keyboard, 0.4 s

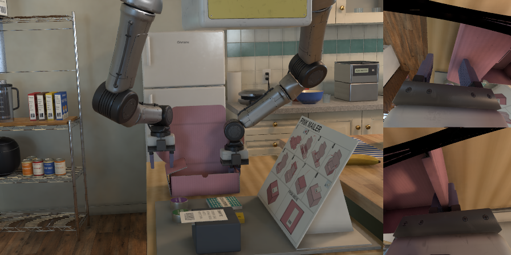R 140 468 1628, 0 100 0, 100 0 9, 9. L -117 405 1604, 0 100 0, 100 0 8, 56. Base. Camera 506, -1 17 99, 100 3 0

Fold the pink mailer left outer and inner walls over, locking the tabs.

R> x2 L> d18 f3 w2
